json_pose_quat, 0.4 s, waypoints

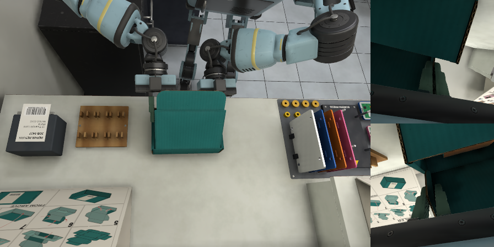R 593 -220 109, 89 13 -43, -13 99 2, 12. L 569 -35 93, 95 17 -25, -19 98 -4, 2. Base. Camera 815 -180 724, -33 7 -94, -9 99 10
{"right": {"position": [0.593, -0.220, 0.109], "rotation": [0.533, -0.049, 0.844, 0.044], "gripper": 0.012}, "left": {"position": [0.569, -0.035, 0.093], "rotation": [0.611, -0.086, 0.786, 0.043], "gripper": 0.002}, "base": [0.000, 0.000, 0.000]}

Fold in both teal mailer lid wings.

{"right": {"position": [0.565, -0.228, 0.123], "rotation": [0.523, -0.056, 0.849, 0.047], "gripper": 0.032}, "left": {"position": [0.569, -0.036, 0.091], "rotation": [0.606, -0.081, 0.790, 0.044], "gripper": 0.001}}
